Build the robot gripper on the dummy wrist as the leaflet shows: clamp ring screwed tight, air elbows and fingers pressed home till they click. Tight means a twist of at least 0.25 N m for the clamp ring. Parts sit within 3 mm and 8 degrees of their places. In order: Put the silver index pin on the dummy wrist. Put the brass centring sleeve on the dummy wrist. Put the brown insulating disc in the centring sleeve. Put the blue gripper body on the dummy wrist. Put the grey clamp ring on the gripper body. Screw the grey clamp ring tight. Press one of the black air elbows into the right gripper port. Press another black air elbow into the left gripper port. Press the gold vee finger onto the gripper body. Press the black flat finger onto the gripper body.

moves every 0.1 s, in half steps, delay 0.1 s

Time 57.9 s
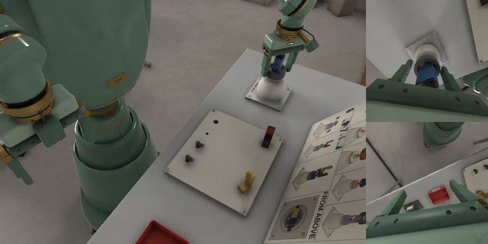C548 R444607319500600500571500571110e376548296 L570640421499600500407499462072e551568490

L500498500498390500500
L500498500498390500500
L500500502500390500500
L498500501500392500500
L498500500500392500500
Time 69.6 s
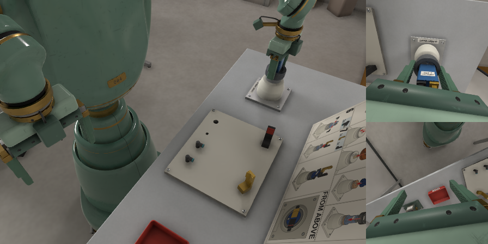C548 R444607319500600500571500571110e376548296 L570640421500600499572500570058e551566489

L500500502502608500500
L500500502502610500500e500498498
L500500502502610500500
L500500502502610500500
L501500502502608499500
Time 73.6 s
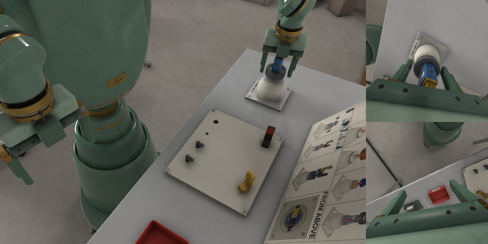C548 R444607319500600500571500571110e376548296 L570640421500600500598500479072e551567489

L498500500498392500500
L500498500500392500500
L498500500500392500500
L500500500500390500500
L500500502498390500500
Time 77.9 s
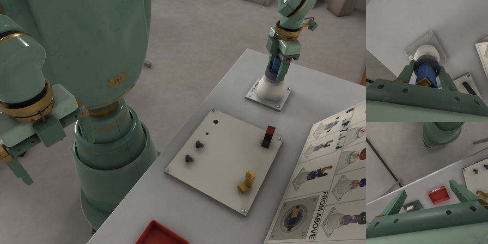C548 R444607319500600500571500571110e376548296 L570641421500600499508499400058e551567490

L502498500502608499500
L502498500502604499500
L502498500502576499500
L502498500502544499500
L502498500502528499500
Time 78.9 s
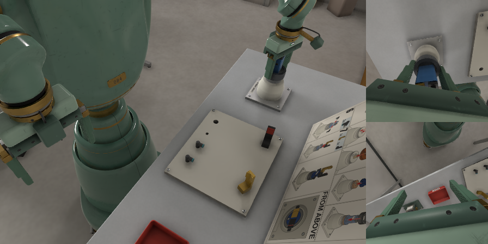C548 R444607319500600500571500571110e376548296 L570641421499600499418499443058e551569490

L502498500502524499500
L502498500500524498500
L502498500500526498500
L502498500500526498500
L502498500500520498500
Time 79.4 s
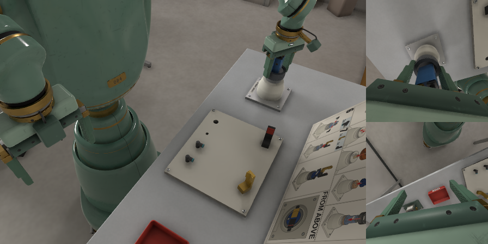C548 R444607319500600500571500571110e376548296 L570641421499600499408499461058e551569490

L502498500500514498500
L502498500500512498500
L502498500500512498500
L500500500500498500500
hold
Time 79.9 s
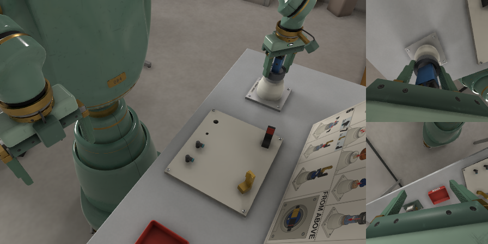C548 R444607319500600500571500571110e376548296 L570641421499600500405499469058e551569490

hold
hold
hold
L500500500500496500515
L500500500500496500514
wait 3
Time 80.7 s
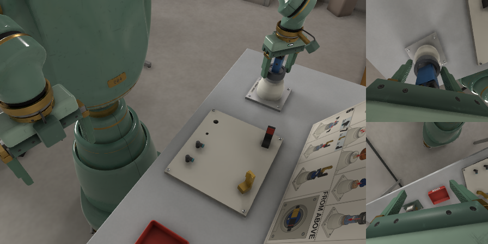C548 R444607319500600500571500571110e376548296 L570641421499600500405499467072e551569490

hold
L500484502
L500468502
L500450500
L500438500
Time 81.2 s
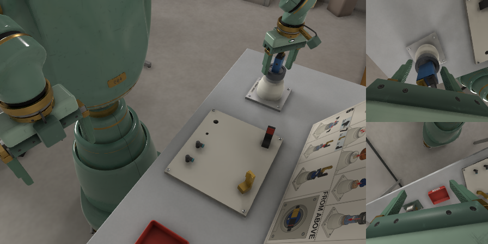C548 R444607319500600500571500571110e376548296 L570637421499600500406499467072e551568490

L500432500
L498432500500498500497
L490436489494494499500
L477444476489490495500
L454464455483484494495
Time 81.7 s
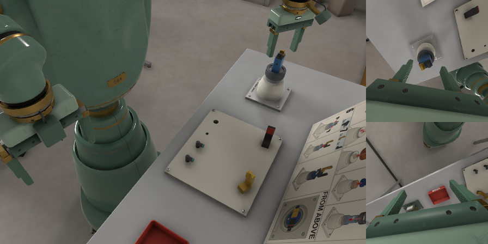C548 R444607319500600500571500571110e376548296 L569620420500600497407499464069e550563492

L436484436478480490490
L424504425476478488500
L423514423476478488495
L421522422476478488500
L422528425475478485495e519530441
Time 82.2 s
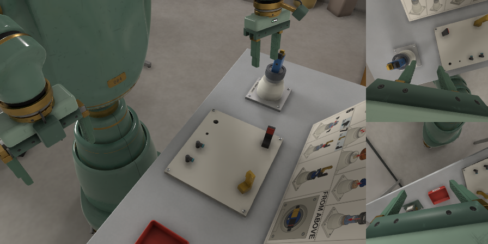C548 R444607319500600500571500571110e376548296 L552618403512597479415500448054e552565488

L424532427475478483500
L425534428477478484495
L427538428480476482500
L429540430480476482495
L428542432480478481500
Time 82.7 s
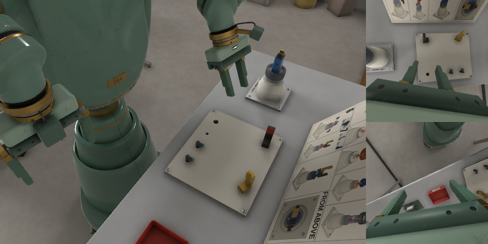C548 R444607319500600500571500571110e376548296 L533628384532588466427500432039e556577466

L430546435480478481495
L431550437481476479500
L437554441483476479496
L445556449486478480500
L456556462488482483500
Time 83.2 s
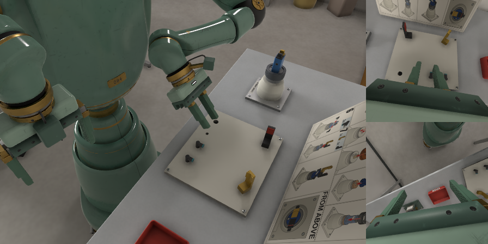C548 R444607319500600500571500571110e376548296 L515641368554575461442500418030e545598436

L474548481493488488500
L491536496498496493500
L502520500
L502506500500500500500
hold
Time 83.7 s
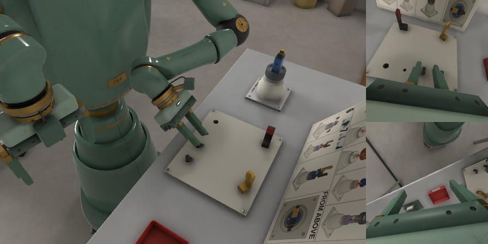C548 R444607319500600500570500571110e376548296 L511650364563568462448500414030e534607428

L500500502
hold
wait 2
L501520502
L501538502
L501540502
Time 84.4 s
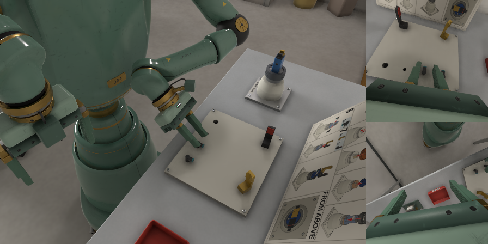C548 R444607319500600500571500571110e376548296 L511653364563568463449500414030e534607428

L500530502
L498518501
hold
hold
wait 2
L500498500500500500470
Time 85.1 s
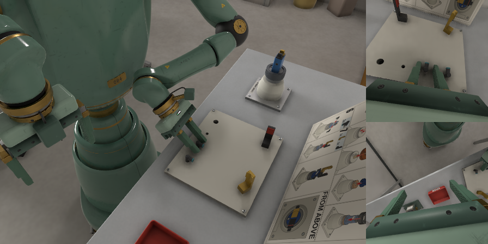C548 R444607319500600500571500571110e376548296 L511658364563568463449500414030e533608428

hold
hold
hold
hold
hold
L498488500
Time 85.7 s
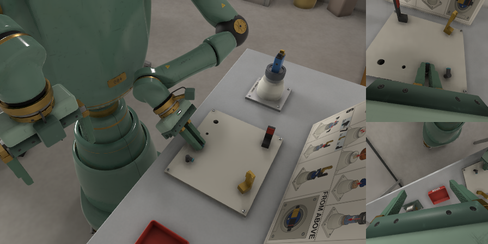C548 R444607319500600500570500571110e376548296 L511658364563568463449500414010e533608428

L498478500
L498470500503506505500
L501468502507516512500
L515464514517528523500
L526462527527540532500
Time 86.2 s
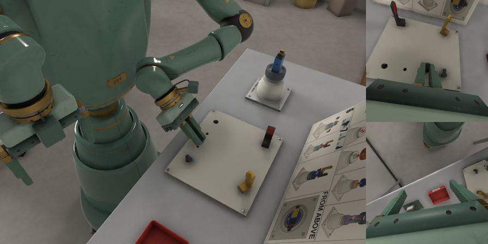C548 R444607319500600500571500571110e376548296 L511652365555573461442500418010e537605429

L535464540534550535500
L540468547540554537500
L545470552545554534500
L548472555546552530500
L551476558549552525500
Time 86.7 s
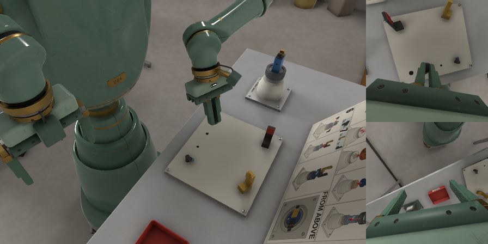C548 R444607319500600500571500571110e376548296 L521644376515596475413501452010e555581445

L553478561553554520500
L554478563554554514500
L556478566555554510500
L559478569557552504500
L563480568556554498500
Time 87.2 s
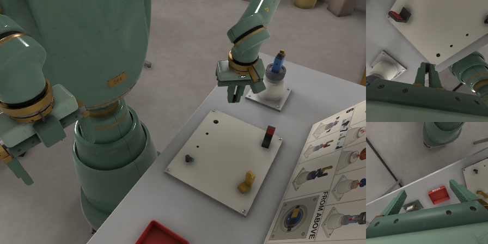C548 R444607319500600500571500571110e376548296 L535638392500598517400500498010e558568450

L565480568556554491500
L566480566555554487500
L561482563551550484500
L554486557544544482500
L540490545528530486500
